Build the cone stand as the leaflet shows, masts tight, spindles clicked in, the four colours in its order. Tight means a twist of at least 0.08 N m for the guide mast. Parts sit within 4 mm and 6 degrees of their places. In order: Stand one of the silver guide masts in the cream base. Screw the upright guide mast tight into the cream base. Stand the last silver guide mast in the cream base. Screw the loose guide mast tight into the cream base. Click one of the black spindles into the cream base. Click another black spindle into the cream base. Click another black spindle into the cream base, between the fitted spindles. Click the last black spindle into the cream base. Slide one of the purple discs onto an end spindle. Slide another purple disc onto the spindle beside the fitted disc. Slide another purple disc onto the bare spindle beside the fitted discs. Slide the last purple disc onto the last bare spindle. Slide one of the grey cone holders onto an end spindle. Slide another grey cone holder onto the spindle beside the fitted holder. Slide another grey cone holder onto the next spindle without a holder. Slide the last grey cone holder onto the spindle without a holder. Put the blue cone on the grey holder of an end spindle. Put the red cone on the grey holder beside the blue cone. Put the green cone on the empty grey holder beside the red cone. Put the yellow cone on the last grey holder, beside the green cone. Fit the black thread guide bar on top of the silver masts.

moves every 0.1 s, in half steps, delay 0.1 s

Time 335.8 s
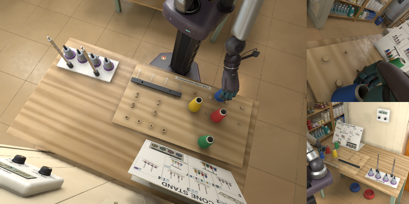C570 R593691338500600500516500401041t515519625i522574626m504574626r488573622l472572609e596570417

Rt501509498i499494499m500495499
Rt501514497i499491498m500494499
hold
Rt501514498i500489498m500494499r500498500l500499500
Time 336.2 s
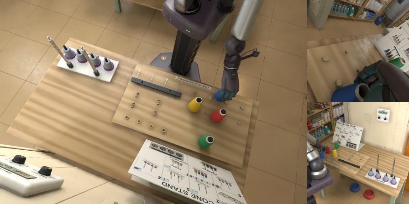C570 R593691338500600500516500401038t515520624i521573626m504573626r488567622l472569609e596570417

Rt501514497
R499492502
R499480502i499490498
R488460505
R472438510500502500500
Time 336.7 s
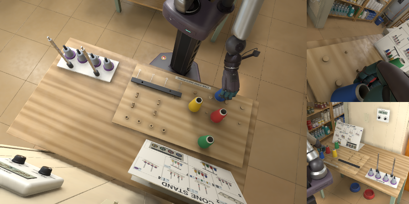C570 R593689338500600500516500401038t515520624i521573626m504572626r488565622l472568609e593567418

R445428518
R414426527500504500500
R386436535500504500500
R370448540500506500500
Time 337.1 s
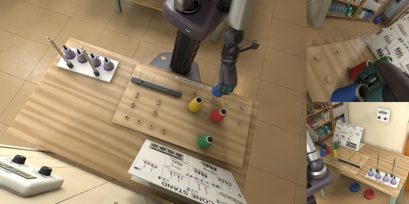C570 R582678341500600500514500401038t515520624i521573626m504572626r488565622l472568609e572556421

R362460542500506500500
R359470543500506500500
R359478545500506500500
R358482547500508500500
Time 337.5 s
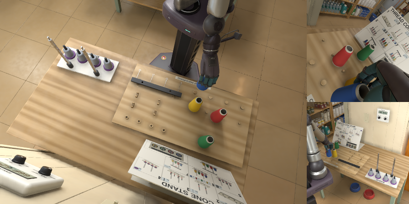C570 R560672347500600500511500401038t515520624i521573626m504572626r488565622l472568609e558551429

R358484547500508500500
R356484546500508500500
R356484546500508500500
R356484546502508501500
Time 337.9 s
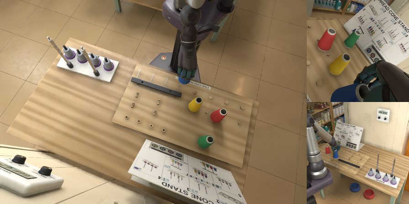C570 R540670353500600500507500400038t515520624i521573626m504572626r488565622l472568609e553550433

R356484546502510501500
R356482546502510501500
R356482546500510500500
R356482546500508500500e491508452
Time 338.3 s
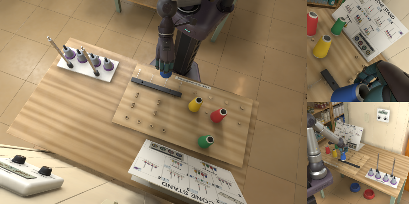C570 R514667360500600500502500400038t515520624i521573626m504572626r488565622l472568609e549550432

R356484546500508500500e488512437
R357482544499508502500e480516426
R357482544499508502500
R356482546500508500500
